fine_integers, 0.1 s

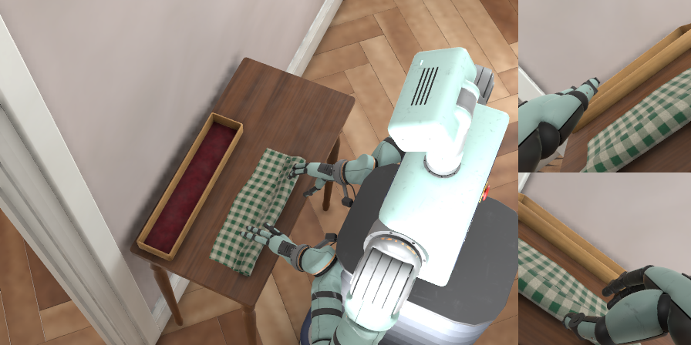R 326 -96 60, 35 18 -92, 94 -6 34, 42, tips 36 25 103, 19 83 104, 3 76 107. L 325 100 61, 35 -18 -92, -94 -7 -35, 25, tips 46 -87 63, 22 -120 81, 3 -129 86. Base. Camera 7 743 1797, 23 -42 -88, -90 -44 -2
32595,-9587,5987,21282,20726,5817,4240,3629,2487,10337,1894,8326,10426,331,7648,10733,32456,10009,6073,-21409,20513,-5841,2503,4632,-8700,6286,2242,-12042,8134,342,-12886,8557,0,0,0

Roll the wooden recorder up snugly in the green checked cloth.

32604,-9588,5981,21301,20713,5795,3038,5430,8017,6696,2247,11858,8375,330,12203,9212,32450,10010,6075,-21406,20512,-5846,2485,4632,-8693,6291,2253,-12046,8127,345,-12837,8553,8,12,2
